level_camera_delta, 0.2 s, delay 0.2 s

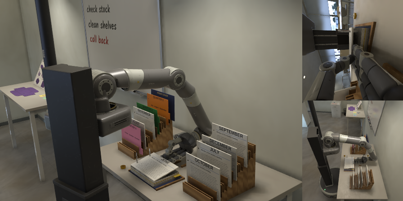R 36 796 1670, -79 27 -56, 23 96 14, 0, tips 0 -6 172, 30 8 189, 0 10 189, -30 11 189. Base. Camera 861, -2 28 96, 100 6 0

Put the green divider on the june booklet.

R524466498504500495500t500503499i500499500m500497499r500499500 B500500500
